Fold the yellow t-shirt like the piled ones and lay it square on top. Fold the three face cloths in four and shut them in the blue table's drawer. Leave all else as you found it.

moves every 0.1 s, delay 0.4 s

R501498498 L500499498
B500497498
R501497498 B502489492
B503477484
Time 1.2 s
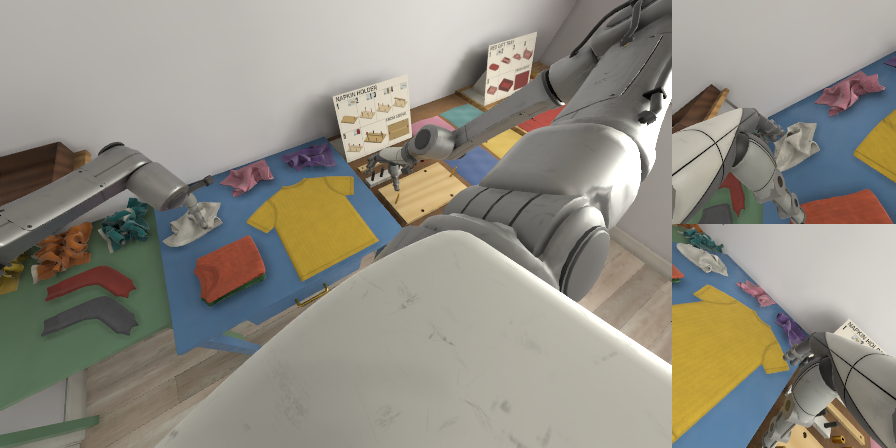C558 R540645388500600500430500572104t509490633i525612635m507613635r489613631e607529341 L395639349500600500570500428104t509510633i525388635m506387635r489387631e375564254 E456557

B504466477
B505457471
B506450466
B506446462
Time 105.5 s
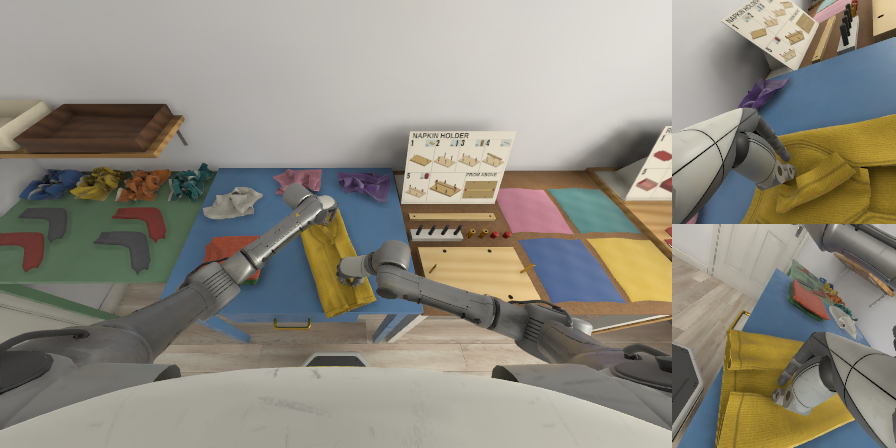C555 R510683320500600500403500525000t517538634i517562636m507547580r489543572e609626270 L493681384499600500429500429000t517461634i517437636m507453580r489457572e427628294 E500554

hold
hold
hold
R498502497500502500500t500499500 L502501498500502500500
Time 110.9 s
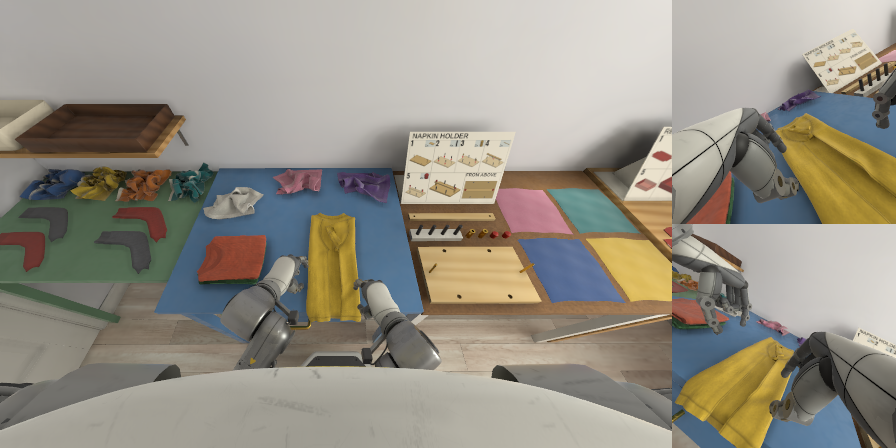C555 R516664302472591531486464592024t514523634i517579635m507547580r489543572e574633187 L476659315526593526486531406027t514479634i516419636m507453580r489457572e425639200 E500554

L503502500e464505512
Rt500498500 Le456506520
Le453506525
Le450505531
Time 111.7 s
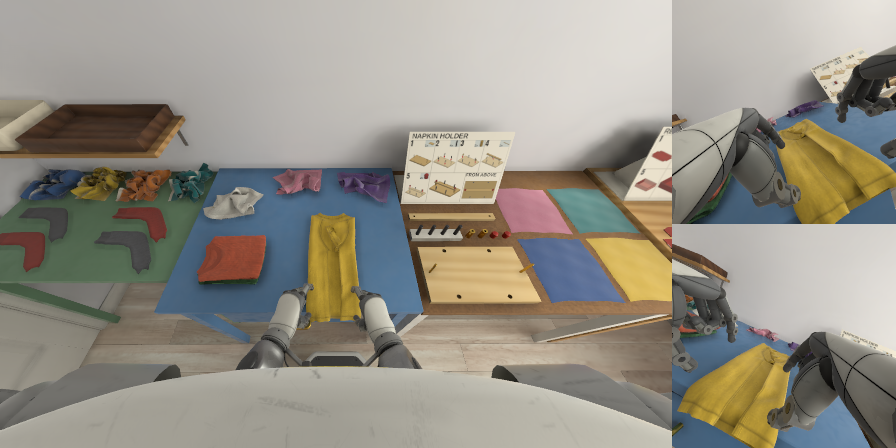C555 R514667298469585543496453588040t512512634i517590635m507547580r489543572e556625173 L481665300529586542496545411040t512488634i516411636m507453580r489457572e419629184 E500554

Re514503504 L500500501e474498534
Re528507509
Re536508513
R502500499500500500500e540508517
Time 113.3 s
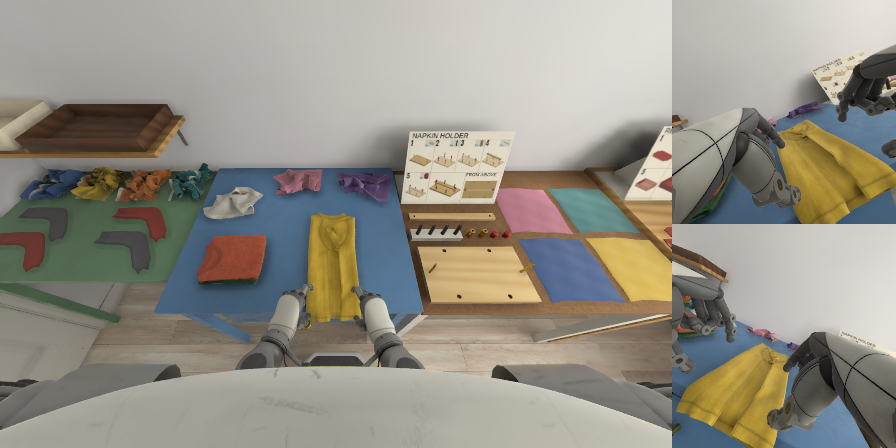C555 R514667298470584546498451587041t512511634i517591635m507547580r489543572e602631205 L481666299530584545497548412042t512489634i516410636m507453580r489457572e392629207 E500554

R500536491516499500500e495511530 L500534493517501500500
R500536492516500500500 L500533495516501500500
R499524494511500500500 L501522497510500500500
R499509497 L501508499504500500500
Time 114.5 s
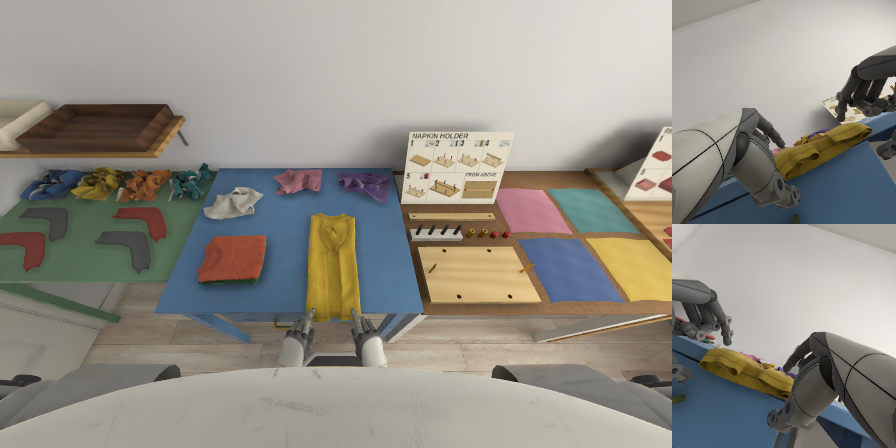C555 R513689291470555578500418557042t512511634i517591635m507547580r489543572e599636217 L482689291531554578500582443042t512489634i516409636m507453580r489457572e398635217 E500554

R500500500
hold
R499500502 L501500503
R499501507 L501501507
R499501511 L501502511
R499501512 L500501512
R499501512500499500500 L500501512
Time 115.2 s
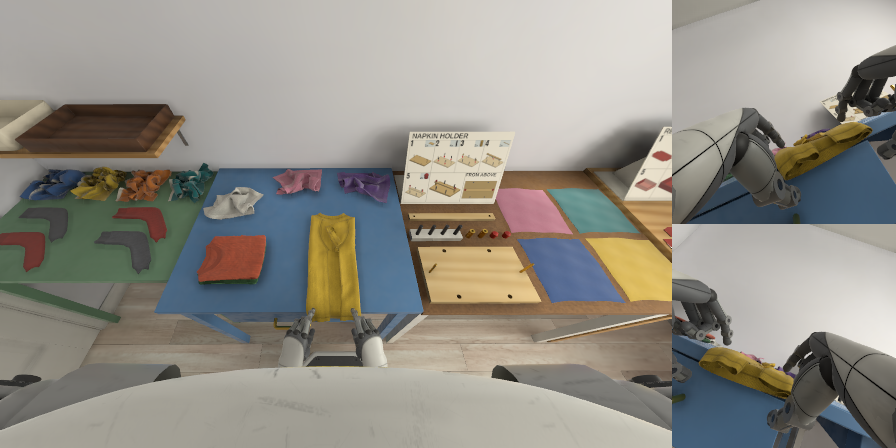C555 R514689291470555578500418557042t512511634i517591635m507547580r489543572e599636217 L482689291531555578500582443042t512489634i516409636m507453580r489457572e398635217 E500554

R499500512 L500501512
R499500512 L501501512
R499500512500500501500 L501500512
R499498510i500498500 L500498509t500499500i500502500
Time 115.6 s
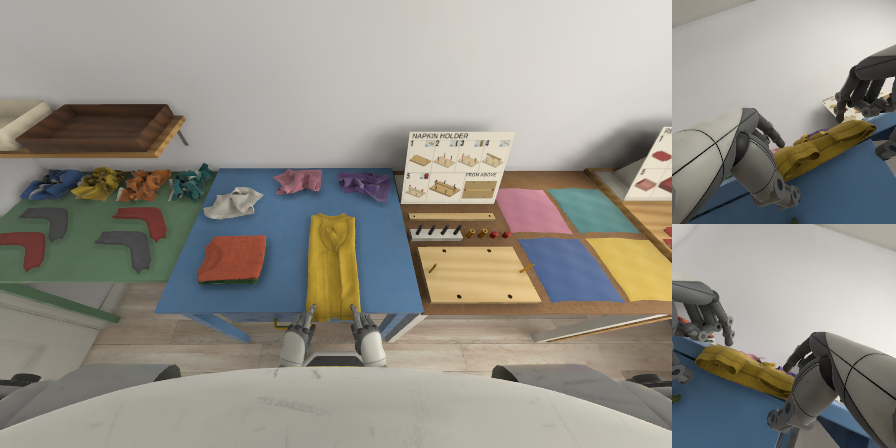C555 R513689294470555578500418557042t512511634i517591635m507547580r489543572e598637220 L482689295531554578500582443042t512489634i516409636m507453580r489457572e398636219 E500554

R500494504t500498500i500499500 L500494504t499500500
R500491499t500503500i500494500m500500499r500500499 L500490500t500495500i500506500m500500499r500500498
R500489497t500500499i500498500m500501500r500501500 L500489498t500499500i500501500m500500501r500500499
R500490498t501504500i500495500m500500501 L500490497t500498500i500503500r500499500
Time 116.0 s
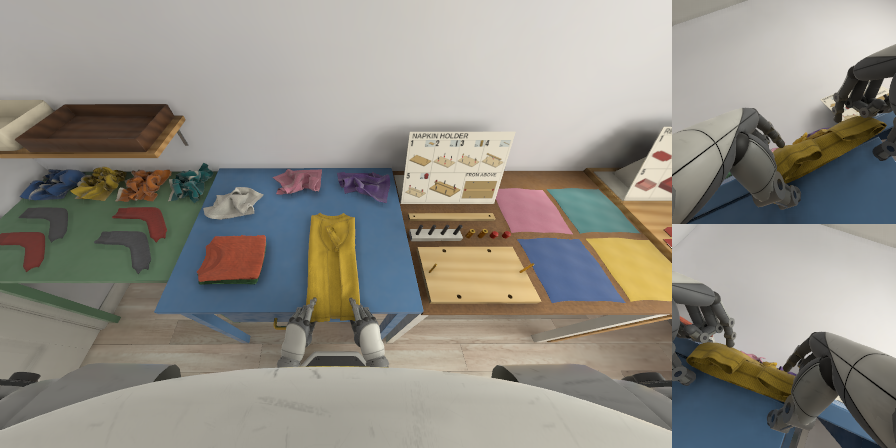C555 R513690300469554578500418557042t512511634i517591635m507547580r489543572e598638223 L482690300531554578500582443042t512489634i516409636m507453580r489457572e399637223 E500554

R500492498t500502500m500500501 L500493497t500502500m500500501r500500501
R501495498t501505500i500495500 L500495498t500496499i500507499m500500499r500500499
R501496497t500502500r500499500 L500496498t500493499i500509499m500500496r500500497
R501497497t501505500i500495500 L500496497t500501500i500501500m500500499r500500501
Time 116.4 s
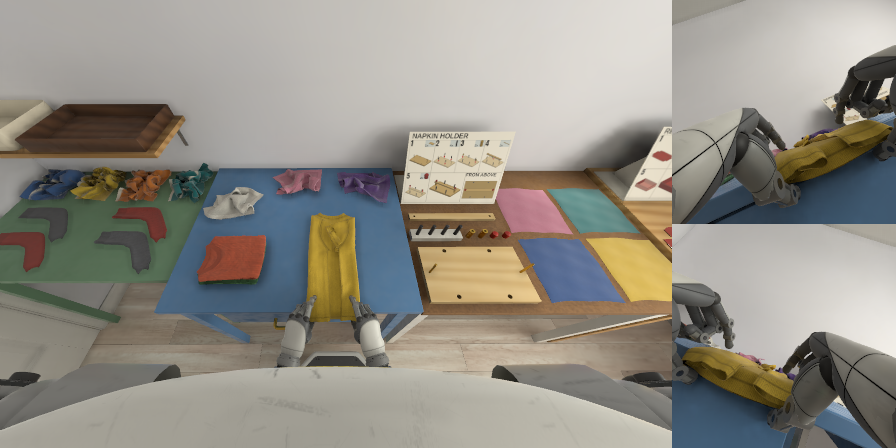C555 R513687301469555578500418558039t512512634i517587636m507547580r489543571e599637223 L482687301530555578500582443038t512487634i516413636m507453580r489457570e397636222 E500554

R500497496t501507500 L499497496t500501500i500501500m500500501r500500502
R500498496t500502500i500496500m500500499 L499498496t500498500i500501500
Rt500507499i500490498m500500497r500501498 Lt501494500i500503500
Rt500499500i499499500m500501500r500501500
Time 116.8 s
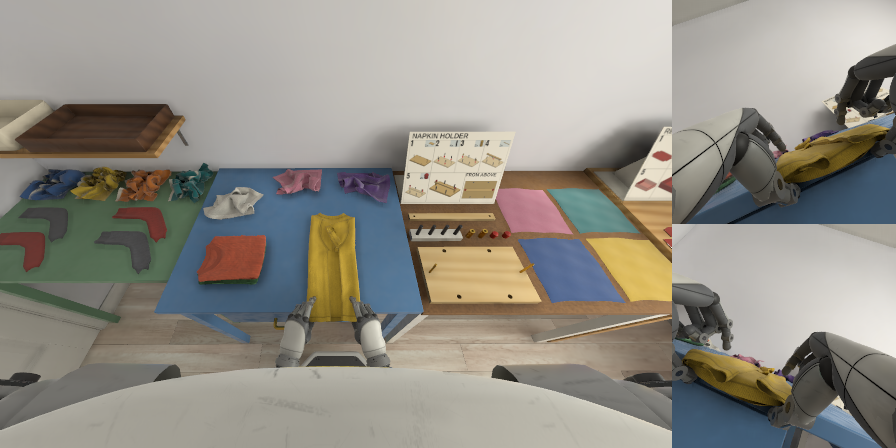C555 R513684300469555578500418557033t513515634i517583636m507547581r489544572e600637222 L482684300530555578500582443033t513485634i516419635m507453579r489456570e396635221 E500554

Ri499500500m500500501 Lt501496500
Rt500501501i500505501r500500501 Lt501497500
Rt500502500i500502500 Li500503500r500500499
Lt500492499i501510498m500500497r500500497
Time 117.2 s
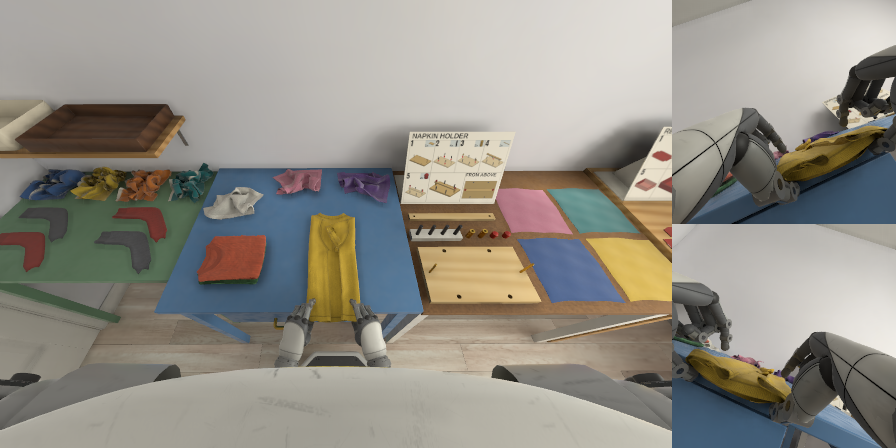C555 R513683299469554578500418557026t514520634i517577635m507547579r489543571e601636221 L482683299531555578500582443030t513483634i516420635m507453580r489456572e396635220 E500554

Lt500501500i499500500m499500500r500501500
Lt500499500i500501500m500500501r500500501
Lt499502501i499494501
hold
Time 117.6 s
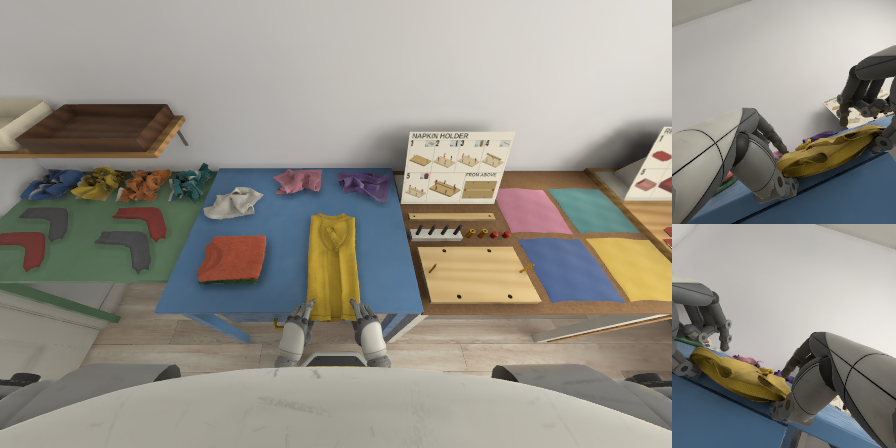C555 R513683299469554578500418557025t514522634i516579635m507547580r489544571e600636221 L482683299531555578500582443025t514478634i517422635m507453580r489456571e396635220 E500554

Rt500501500i500499500 Li499500500
Rt500502500i500498500 Lt500497500i500503500
R501500499t501507499i501493499m500500498r500500498 L500500498t501492499i501508499m500500498r500500498
R501500498t501502500i500498500m500501500r500499500 Lt500497500i500502500m499500500r500500499
Rt500501500i500499500m500500501 L500500498t500497500i500502500
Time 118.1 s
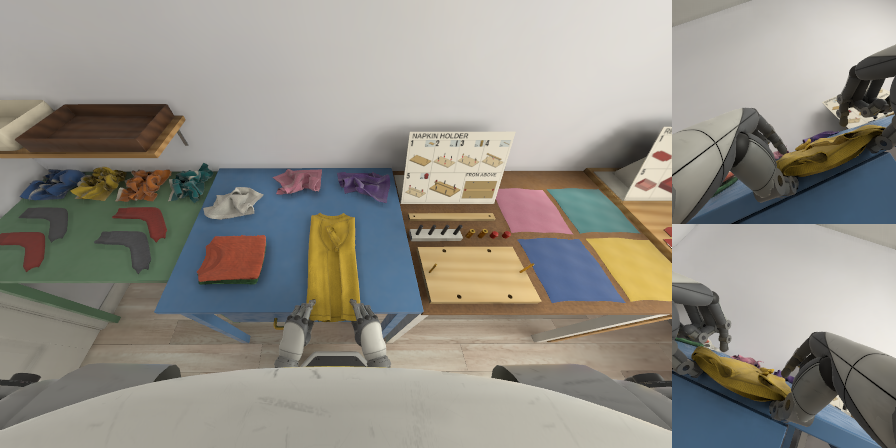C555 R513683299469554578500418557024t514522634i516579635m507547580r489544571e600636221 L482683299531555578500582443024t514477634i516422635m507453580r489456572e396635220 E500554

R500500498t500505499i500495499m500500499r500500499 L500500498t500493499i500506499m500500499r500500499
R500500498t500501500i499498500m500500501r500500501 L500500498t500498500i499502500m500500501r500500501
R500501498t500503501i499497501 L500500498i499500500m500500501
R500501498t500501501i499498501m500500501r500500501 L500500498t500496499i500503499m500499500r499500500
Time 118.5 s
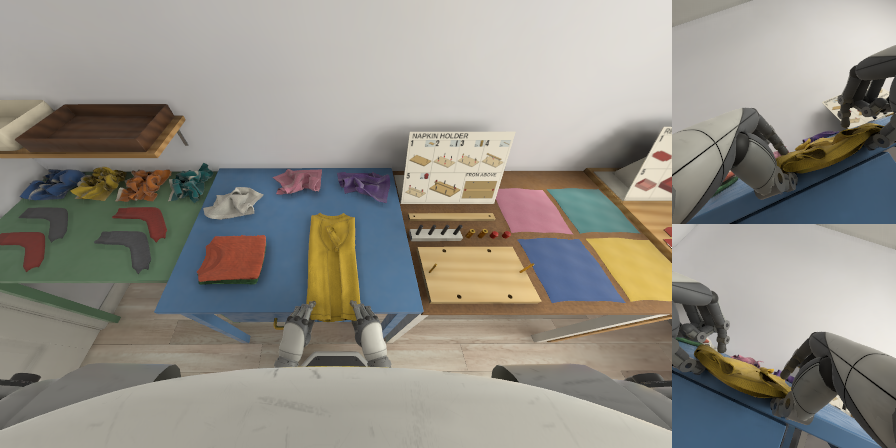C555 R513684298469554578500418557018t515527634i517575635m507547579r489543571e601636221 L482684298531555578500582443017t515472634i517427635m506453579r489456570e396635220 E500554

Rt500503500i500496500 Lt500499500i500502500m500499500r500500501
R501500498500500499500t501505500i501494500 L499501498i500501500
R501500498 Lt500496499i501504499m500500499r500500499
R500500498i500495500 L500500498t500499501i500500501m500500501r501500500
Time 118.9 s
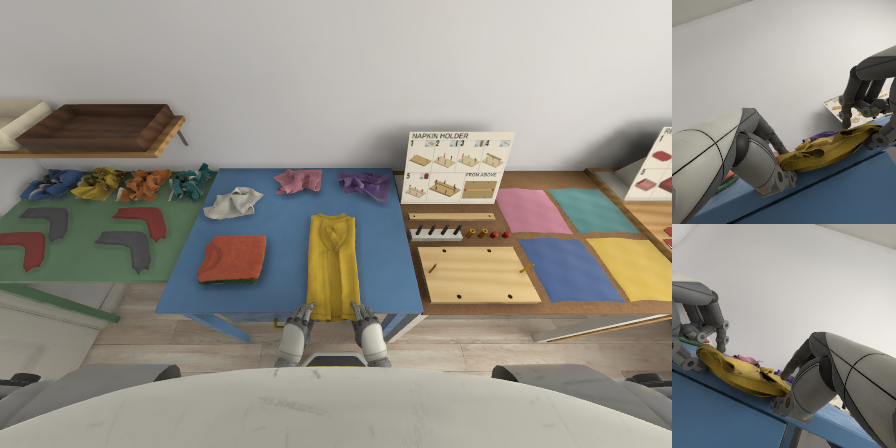C555 R513684298469554578500418557016t515528634i516573636m507547580r489543572e601636221 L482684298531555578500582443013t515470634i516428635m506453580r489456571e396635220 E500554

R500501498t500502500i500498500 L500500498t501497501i500502501r500501500
Rt501507498i501492497m500500499r500500499 Lr500500501
R500501499t501513496i502486495m500500496r500500497 L500501499t501495500i500505500
R500501498t502516495i503483494 L500501498t501495500i500506500
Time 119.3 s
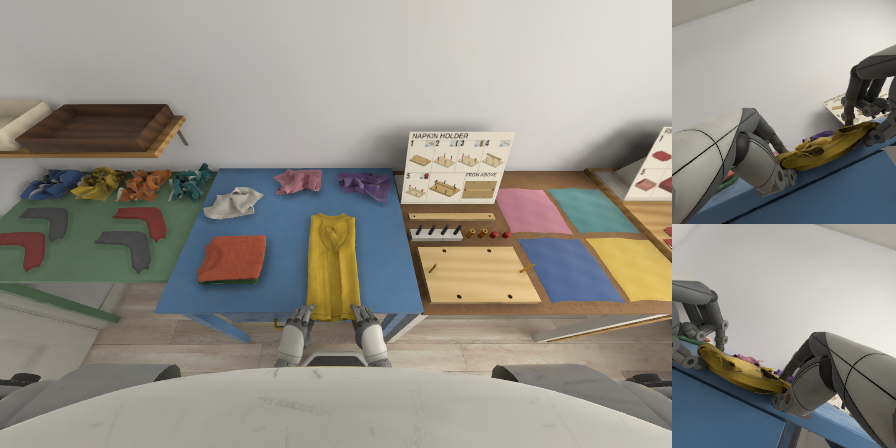C555 R513684297469555578499418557008t516533634i517567636m507547580r489543571e601636220 L482684297531555578500582443008t516466633i517432634m507453579r489456571e396635220 E500554

Rt501512496m500500496r500500497 Lt501495500
R501500498t501511496i502489496m500500497r500500497 L499501498t501496500i501506500
R501501498t501512496m500500497r500500497 Lt501495500i501506500
Rt501512496m500500497r500500497 L500501498t501495500i501506500
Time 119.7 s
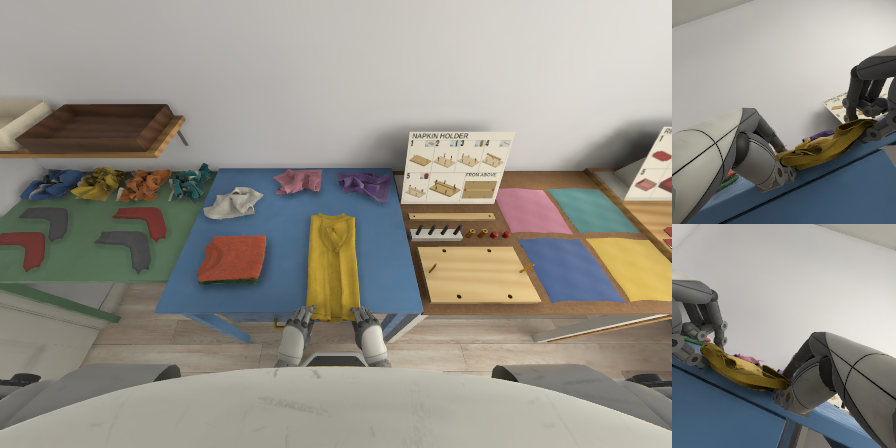C555 R513685297469555578499418557000t517540633i518559633m507547578r489543570e601636220 L482685297531555578500582443004t516463635i517434636m507453580r489457572e396635219 E500554

R500500499t501512496i502488496m500500497r500501497 Lt501495500i501507499
Rt501512496m500500497r500501497 Lt501493499i501508498
Rt501513496m500500497r500501497 Lt501491499i500505499
Rt501514496i502487495m500500497 Lt501490497i501510497m500500499r500500499
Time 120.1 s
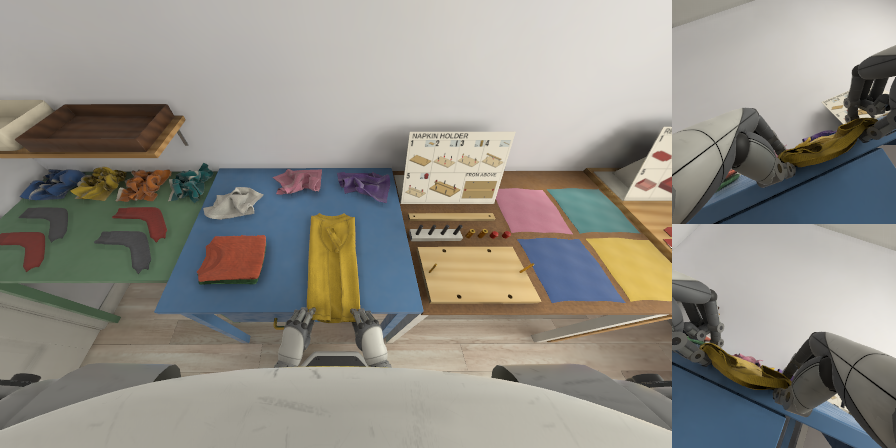C555 R513685296469555578499418557000t517540633i518558634m507547574r489543566e601636220 L481685296531554578500582443000t517459635i517439636m507453580r489457572e396635219 E500554

Rt501514496m500501498r500501498 Lt502483494i503518494m500500496r500500497
Rt501514495m500501498 Lt503477491i505524491
Rt501514495i501486494m500501499r500502499 Lt503477491i504523491m500500497r500500497
Rt501514495 Lt503477491m500500497r500500497
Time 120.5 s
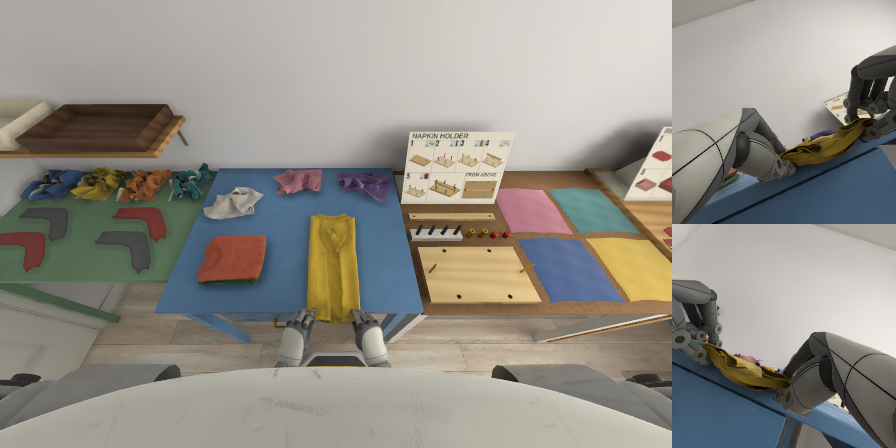C555 R513685296469555578499418557000t517540633i519558634m507547570r489545562e601636220 L482685296531555578500582443000t517458636i517439637m507453580r489457572e396635219 E500554

Rt501514495 Lt503477491m500500497r500500497
Rt501514495 Lt503477492m500500497r500500497
Rt501514495 Lt503477492m500500497r500499497
Rt501514495 Lt503477492m500500497r500499497
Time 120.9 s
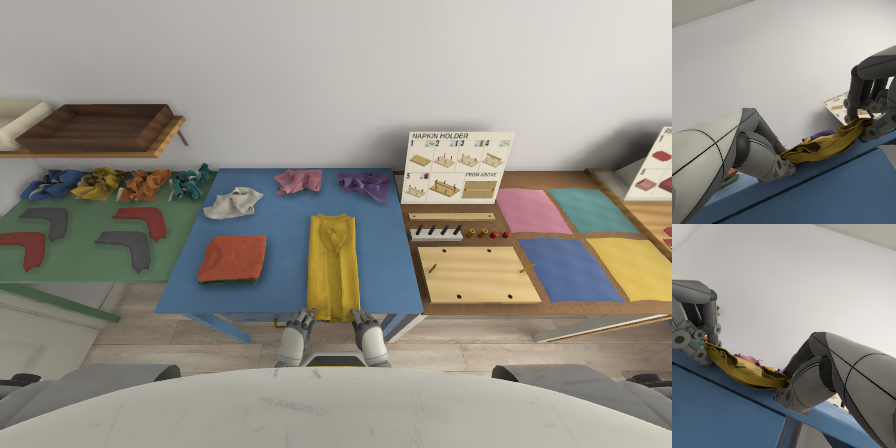C555 R513685296469555578499418557000t517540633i518558634m507548568r489546561e601636220 L482685296531554578500582443000t517458636i517441637m507453576r489456568e396635219 E500554

R500498500t501514495 L500498500499501500500t503478492m500500497r500499497
R500489502497500500500t501514495 L499489502497501500500t503478492m500500497r500499497
R500480504495500500500t501514495 L499480505496500500500t503478492m500499497
R500475506495500501500t501514495 L499475507495500500500t503478492r500499498
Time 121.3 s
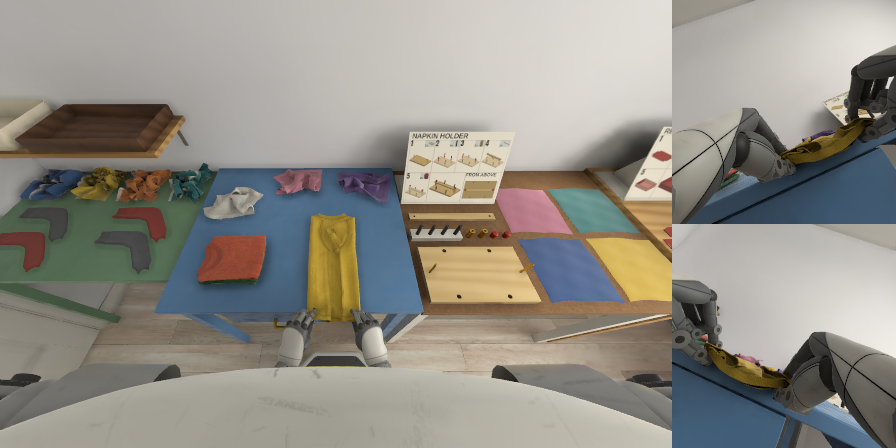C555 R513685296469555578499418557000t517540633i518558634m507548568r489547560e601636220 L482685296531555578500582443000t517458636i519441637m507453572r489456564e396635219 E500554

R500475508495500501500t501514495 L499475508495500500500t503478492r500499499
R500476510495500500500t501514495e504496491 L500476510495500500500t503478492e494494491
R500477512495500500500t501514495e502497490 L500476512495500500500t503478492
R500477513492500500500t501514495e499498489 L499477513492500500500t503478492
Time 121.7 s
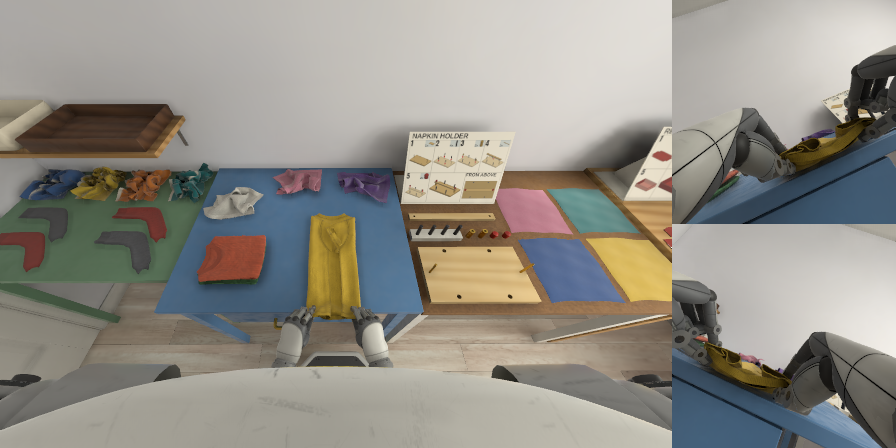C555 R513680297469558575499421561000t517540633i518558634m507548568r489547560e603635218 L481680297531558575500579439000t517458636i519441637m507452569r489455561e394633218 E500554

R500477514490500500500t501514495 L499477514490500500500t503478492
R500477515489500500500t501514495 L500478515489500500500t503478492
R500479516490501500500t501514495 L500479516490500500500t503478492
R500480518490501500500t501514495 L500479517490499500500t503478492
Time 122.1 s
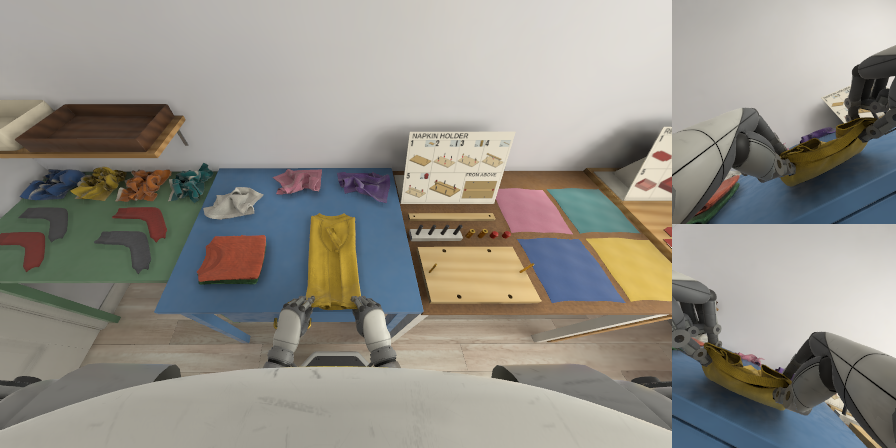C555 R513670302469565570499426568000t517540633i518558634m507548568r489547560e605633215 L481670302531565570499573432000t517458636i519441637m507452568r489454560e391631215 E500554

R500481519490501500500t501515495 L500480519490499500500t503478492
R501482521490500500500t501515495 L500483521491499500500t503478492
R500484522490500500500t501515495 L500484522490500500500t503478492
R500486522489501500500t501515495e499508537 L500486522488500500500t503478492e497507538
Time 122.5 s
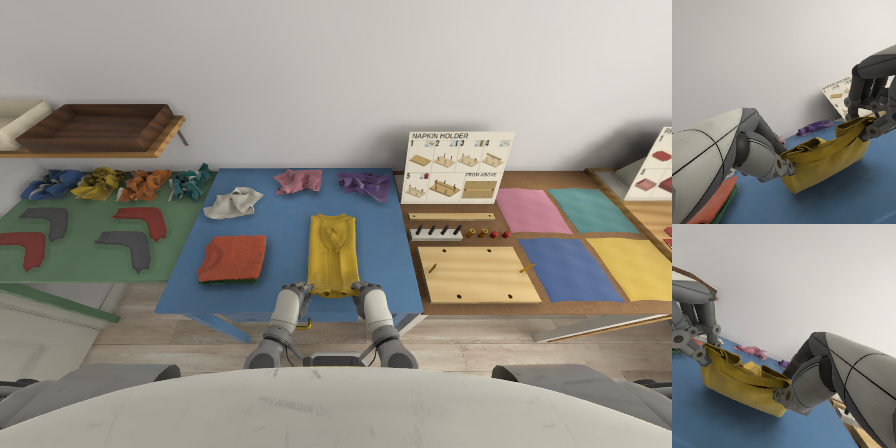C554 R513662308469575558500438579000t517540633i518558634m507548568r489547560e601633210 L481662308531575558499561421000t517458636i519441637m507452568r489454560e393631211 E500554

R500487522487501499500t501515495 L500487522487500500500t503478492e497506544
R500488522487500499500t501515495 L500488523487499500500t503478492e499504546
R499488523488500499500t501515495 L500488523488499501500t503478492e501503547
R500488523488500500500t501515495 L500489523488500501500t503478492
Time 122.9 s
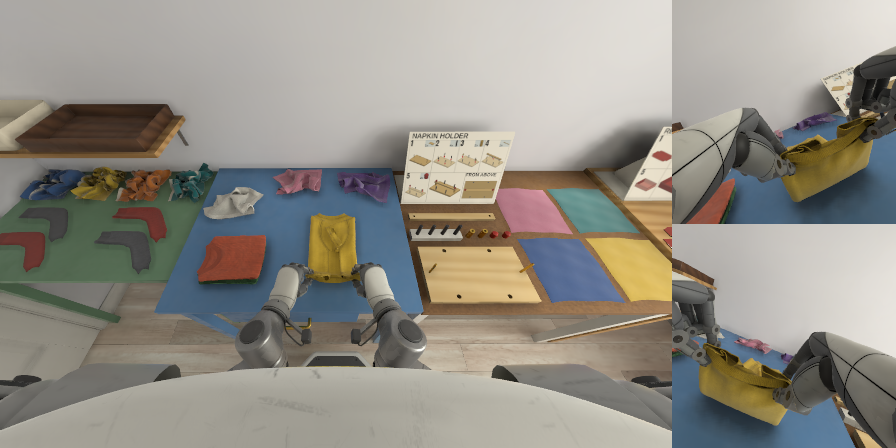C555 R513655317468583546500451587000t517540634i518558634m507548568r489547560e598637217 L481655317532583546500549413000t517458636i519441637m507452568r489454560e395634217 E500554

R500489523488500500500t501515495 L500489523488500500500t503477492
R500490524489500499500t501515495 L500489524489500500500t503477492
R500491525489500499500t501515495 L500491524489500500500t503477492
R500492525488500500500t501515494 L500492525488500500500t503477491
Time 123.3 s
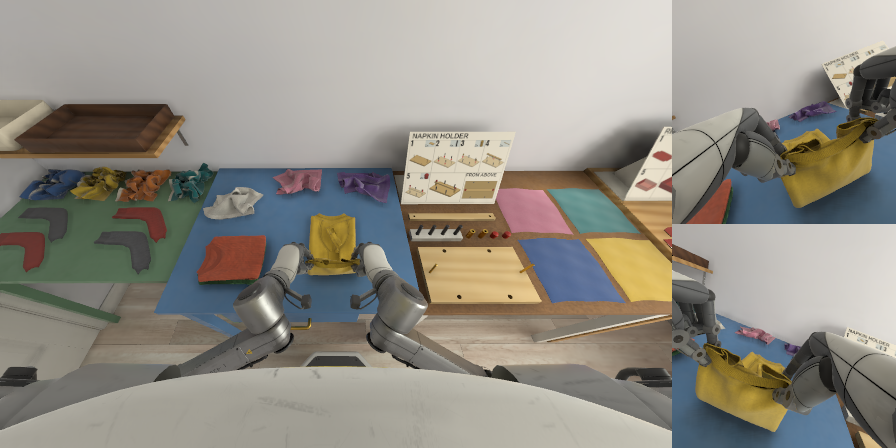C555 R513650326469590530500468595000t517539634i518558634m507548568r489547560e598639235 L481650326531590530500532405000t517458636i519441637m507452568r489454560e395636236 E500554

R500493525488500500500t501515494 L500493526488500501500t503477491
R500495525488501499500t501516494e494490541 L500495526488500501500t503477491e503488542
R501497526488501499500t501516495i502487495e494489540 L500497525488500500500t503478492e503487539
R501499526489500500500t501516495 L499499525489499500500t503477492e505488535
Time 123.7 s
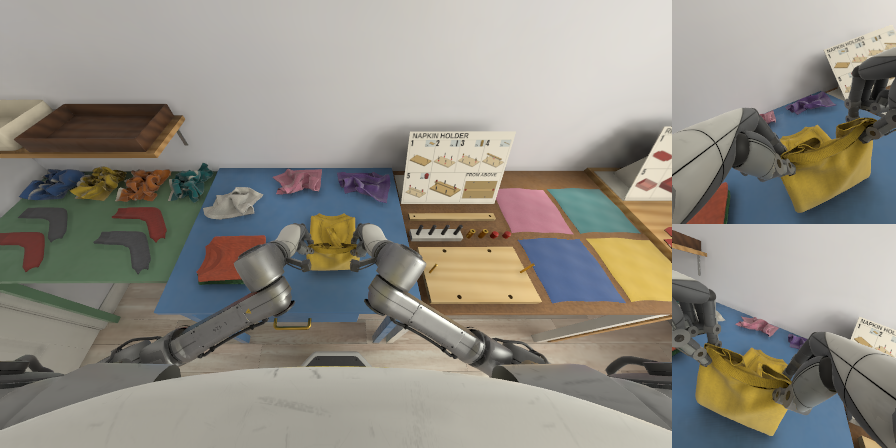C555 R513647336469594514499485599000t517539634i518557634m507548568r489547560e595638253 L481647335532594514500515401000t517458636i519441637m507452568r489454560e396635254 E500554

R500501525489500500500t501516494 L499502525489499500500t503477492
R500504525490500500500t501516494 L500504525490500500500t503477491
R500506525491500500500t501516494 L500506525490500500500t503477491
R501508523491500500500t501516494 L500508524491500500500t503477491
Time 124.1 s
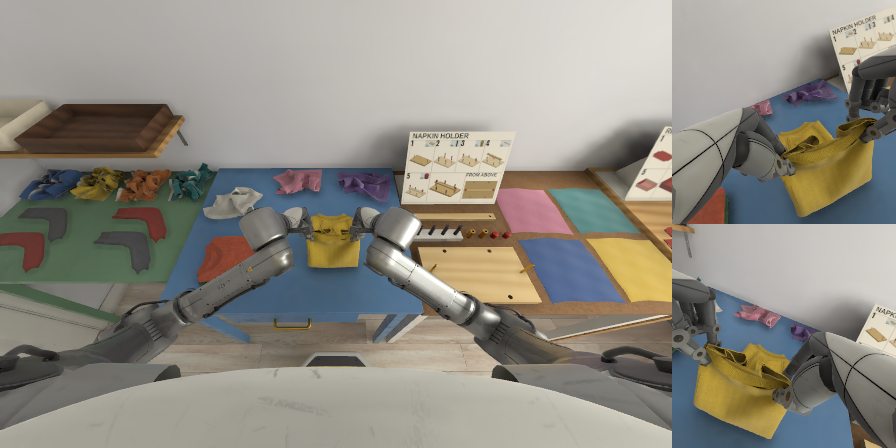C555 R513646346469595497500503600000t517539634i518557634m507548568r489547560e593635269 L481646346531595497499497400000t517458636i519441637m507452568r489454560e398630271 E500554

R501509523490500500500t501516494 L500509523491500500500t503477492
R500510523490501500500t501516494 L500510522491500500500t503477492
R500511522491501499500t501516494 L499510522490500500500t503477492
R500512522491500499500t501516494 L499512522490500500500t503477491
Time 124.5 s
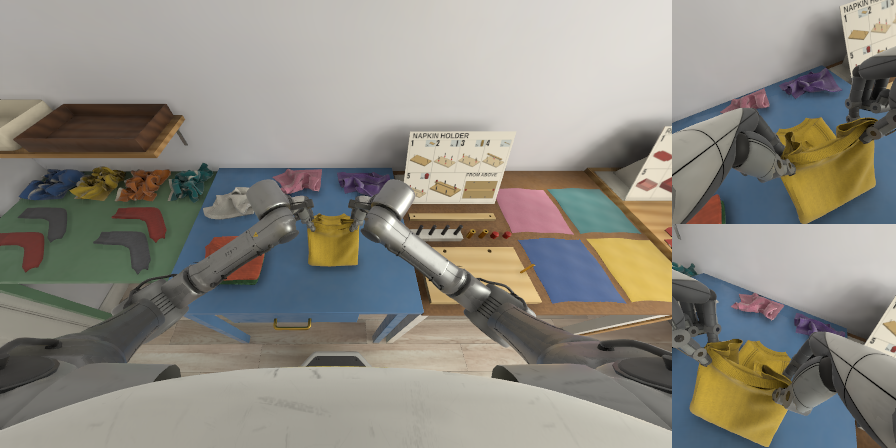C555 R513648356469593483499518598000t517539634i518557634m507548568r489547560e589631281 L481648356531593482500481402000t517458636i519441637m507452568r489454560e401626283 E500554

R500513522490500500500t501516494 L500513522490500500500t503477491
R501514521489500500500t501516494 L500514521490499500500t503477491
R501514520490500500500t501516494 L500514520490499500500t503477492
R500515519491500500500t501517494 L500515518491500500500t503477492
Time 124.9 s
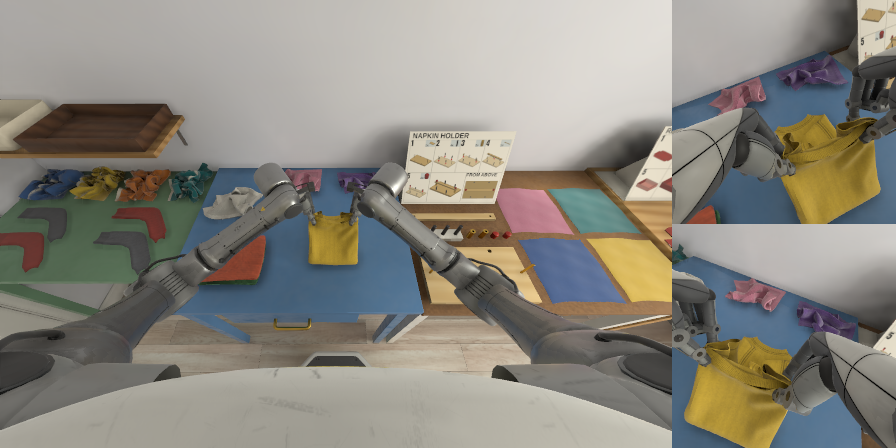C555 R513653365469590469500533594000t517539634i518557634m507548568r489547560e585626291 L481653365531589468499467406000t517458636i519441637m507452568r489454560e405622292 E500554

R500516518492501500500t501517494 L500516517492500501500t503477492
R500517516492501500500t501516494 L499518517492500501500t503477491
R501519515492500499500t501516494 L500519516492500500500t503477491
R501520515492500499500t501516494 L500520515492500500500t503477491
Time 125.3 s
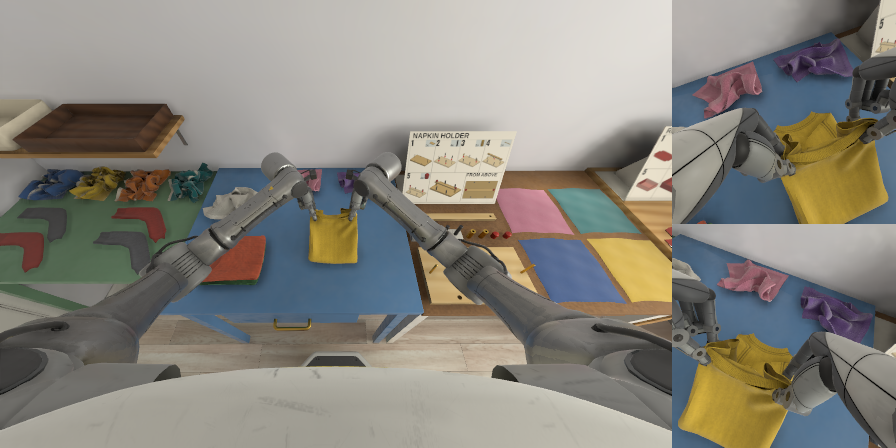C555 R513660374469583454499548588000t517539634i518556634m507548568r489547560e579621300 L481660374532583454499452412000t517458636i519441637m507452568r489454560e412617301 E500554

R500521514492500500500t501516494 L500521513492500500500t503477491
R500521512493500500500t501516494 L500521511492499500500t503477492
R501520509493501499500t501516494 L500520509493499501500t503477492
R501512504t501516494 L500512504496500501500t503477492
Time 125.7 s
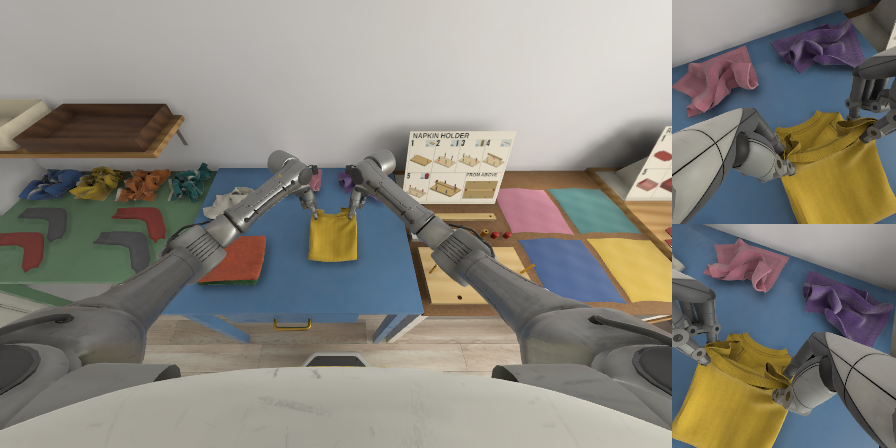C555 R513668381469576443499559581000t517539634i518556634m507548568r489547560e571615308 L481668381531576444499441419000t517458636i519441637m507452568r489454560e420612309 E500554

Rt501516495 Lt503477491
R501498498501500500500t501516495 L499499498t503477491
R500498497t501516494 Lt503477491
Rt501517494 Lt503477491
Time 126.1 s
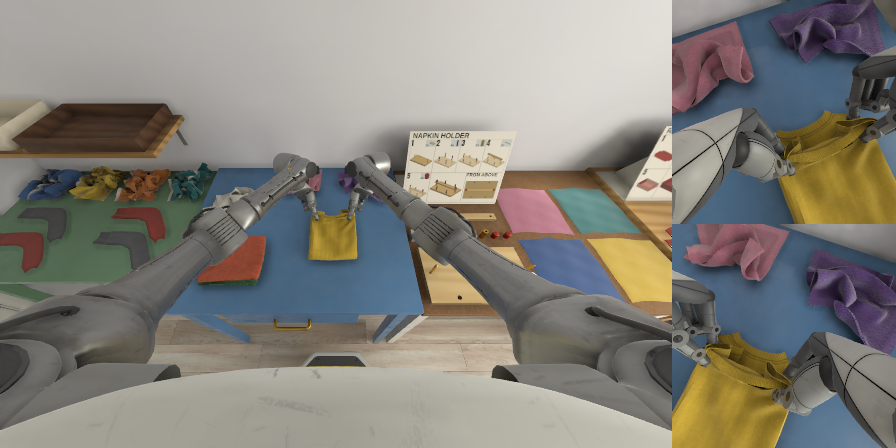C555 R513677385469569435500569573000t517539634i518556634m507548568r489547560e559606316 L481677385532569435499431427000t517458636i519441637m507452568r489454560e433606316 E500554

Rt501517494 Lt503477492
Rt501516494 Lt503477492
R501497497t501516494 L500498497t503477492
Rt501516494 L500497496t503477491
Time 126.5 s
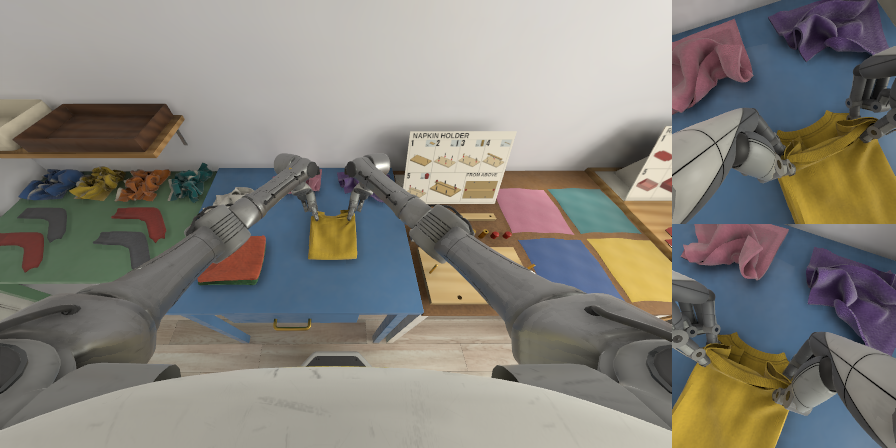C555 R513677386469569435500568573000t517539634i518556634m507548568r489547560e558605317 L481677386531569435499431427000t517458636i519441637m507452568r489454560e435605318 E500554

Rt501516494 Lt503477491
R500498498t501516494 Lt503477491
Rt501516494 Lt503477491
Rt501516494 Lt503477492
